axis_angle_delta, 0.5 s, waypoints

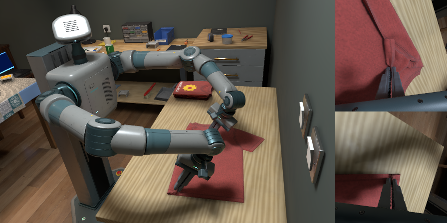R 608 -258 825, -49 -9 -87, -85 -16 50, 4. L 631 102 825, -46 18 -87, -81 31 50, 4. Base. Camera 916 -883 1572, -39 77 -51, 91 39 -10

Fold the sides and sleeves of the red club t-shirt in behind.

right position: 0.2 0.0 0.0; rotation: -0.74 0.67 -0.02 0.1; gripper: 0.4
left position: 0.8 -0.6 0.0; gripper: 0.4
base: 0.0 0.0 0.0
